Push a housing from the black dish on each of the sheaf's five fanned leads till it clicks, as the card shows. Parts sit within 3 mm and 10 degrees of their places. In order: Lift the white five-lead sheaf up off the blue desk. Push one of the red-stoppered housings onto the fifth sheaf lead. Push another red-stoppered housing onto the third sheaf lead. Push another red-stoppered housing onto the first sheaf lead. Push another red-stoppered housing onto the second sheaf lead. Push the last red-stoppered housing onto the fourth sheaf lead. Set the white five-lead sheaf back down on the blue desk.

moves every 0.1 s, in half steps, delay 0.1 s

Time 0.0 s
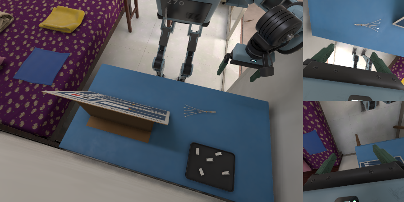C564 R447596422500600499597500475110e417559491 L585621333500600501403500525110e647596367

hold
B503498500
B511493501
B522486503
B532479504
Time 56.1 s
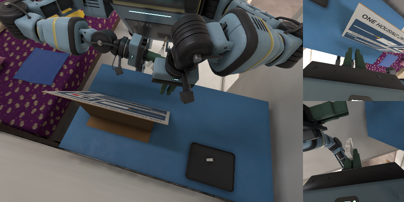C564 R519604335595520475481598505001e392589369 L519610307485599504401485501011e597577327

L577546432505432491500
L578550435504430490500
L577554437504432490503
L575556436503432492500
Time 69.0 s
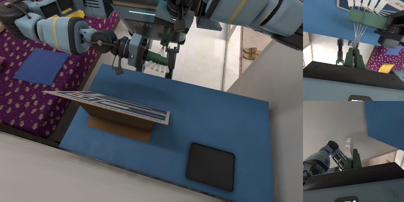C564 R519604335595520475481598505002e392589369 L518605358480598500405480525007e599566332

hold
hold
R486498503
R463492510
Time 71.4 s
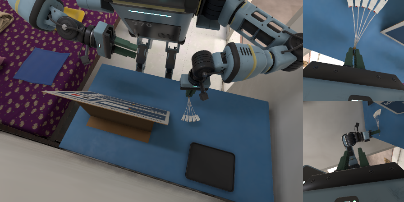C564 R493598342595520475481598505027e380562396 L549661333500600500400500505007e625599341

L505560496
L503540499e500510500
L500524500
L500512500
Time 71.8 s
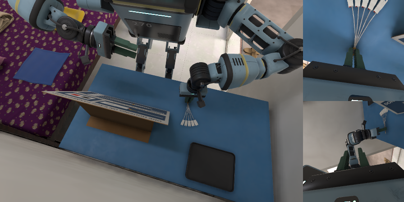C564 R493598342595520475481598505027e380562396 L551673332500600500400500505007e625605342

L500504500
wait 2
L500504500500500500509
hold
L500506500
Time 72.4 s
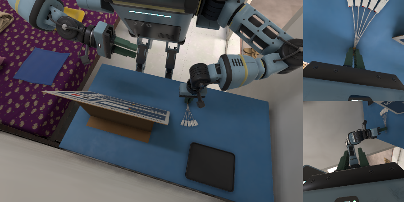C564 R493598342595520475481598504027e380562396 L550674332500600500400500505007e625605342

L500506500500498500520
hold
L501506498500500500500
hold
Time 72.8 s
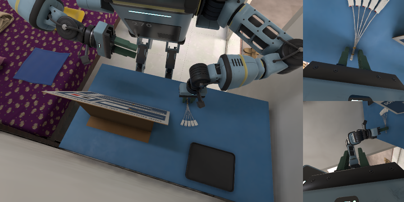C564 R493598342595520475481598505027e380562396 L550674332500600500400500504027e625605342

L501502498
L501480498
L501448498500500500531
L500410500
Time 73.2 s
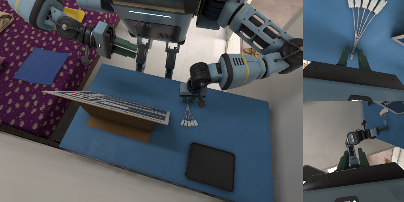C564 R493598342595520475481598505027e380562396 L550671332500600500400500504028e625604342

L500388500500500500532
L500402500e502454501
L499432502e498462499
L499466502e498480499
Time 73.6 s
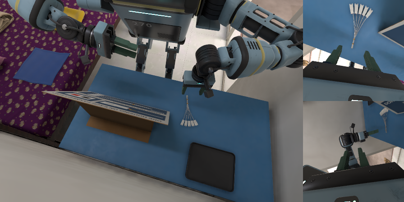C564 R493598342595520475481598504027e380562396 L551650332500600500400500504066e627596342

L500490500e498496499
hold
L500500500
hold
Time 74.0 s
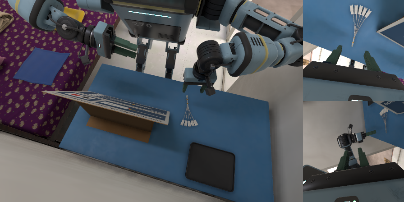C564 R493598342595520475481598504027e380562396 L551647332500600500400500504066e626593342

hold
L500500500
hold
hold
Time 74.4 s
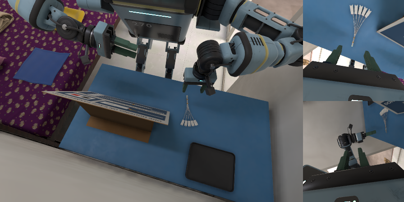C564 R493598342595520475481598504027e380562396 L550647332500600500400500504066e626593342

hold
hold
hold
hold
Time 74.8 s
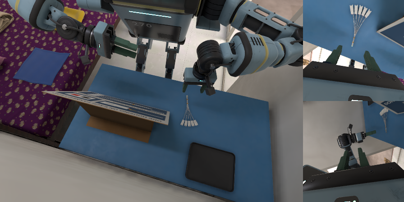C564 R493598342595520475481598504027e380562396 L550647332500600500400500504066e626593342

done
